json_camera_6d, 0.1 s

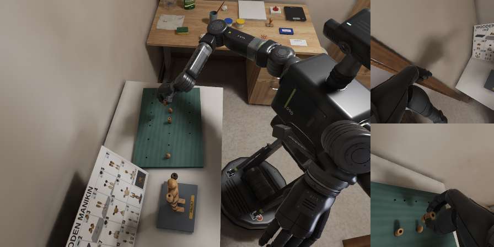R -105 -115 1164, -4 53 85, -85 -46 25, 12, tips 16 33 124, 24 59 125, 6 61 125, -10 43 56, -22 42 51. L 199 208 486, 1 55 83, 58 -68 44, 96, tips 15 12 123, 21 -106 124, 4 -106 125, -13 -107 122, -28 -104 102. Base. Camera 1050, -1 -55 -83
{"right": {"position": [-0.105, -0.115, 1.164], "rotation": [-0.520, 0.715, -0.468, -0.854, -0.458, 0.249], "gripper": 0.012, "thumb": [0.016, 0.033, 0.124], "index": [0.024, 0.059, 0.125], "middle": [0.006, 0.061, 0.125], "ring": [-0.010, 0.043, 0.056], "little": [-0.022, 0.042, 0.051]}, "left": {"position": [0.199, 0.208, 0.486], "rotation": [-0.811, -0.480, 0.334, 0.584, -0.681, 0.442], "gripper": 0.096, "thumb": [0.015, 0.012, 0.123], "index": [0.021, -0.106, 0.124], "middle": [0.004, -0.106, 0.125], "ring": [-0.013, -0.107, 0.122], "little": [-0.028, -0.104, 0.102]}, "base": [0.000, 0.000, 0.000]}

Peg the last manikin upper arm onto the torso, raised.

{"right": {"position": [-0.116, -0.086, 1.113], "rotation": [-0.459, 0.743, -0.487, -0.888, -0.406, 0.216], "gripper": 0.000, "thumb": [0.016, 0.044, 0.121], "index": [0.023, 0.055, 0.124], "middle": [0.005, 0.055, 0.123], "ring": [-0.011, 0.042, 0.056], "little": [-0.021, 0.042, 0.051]}, "left": {"position": [0.199, 0.208, 0.486], "rotation": [-0.811, -0.481, 0.333, 0.584, -0.681, 0.441], "gripper": 0.096, "thumb": [0.015, 0.012, 0.123], "index": [0.021, -0.106, 0.124], "middle": [0.004, -0.106, 0.125], "ring": [-0.013, -0.107, 0.122], "little": [-0.028, -0.104, 0.102]}, "base": [0.000, 0.000, 0.000]}
